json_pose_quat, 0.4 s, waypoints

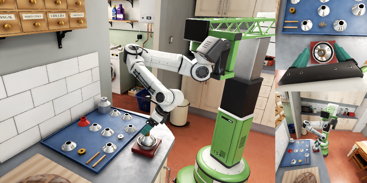R 661 -5 129, 36 -40 -84, -74 -67 0, 83. Base. Camera 1120 692 689, -46 -79 -40, -87 50 1
{"arm": {"position": [0.661, -0.005, 0.129], "rotation": [0.116, 0.876, -0.390, 0.258], "gripper": 0.083}, "base": [0.000, 0.000, 0.000]}

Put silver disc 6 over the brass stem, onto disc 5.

{"arm": {"position": [0.653, -0.075, 0.172], "rotation": [0.100, 0.899, -0.335, 0.264]}}
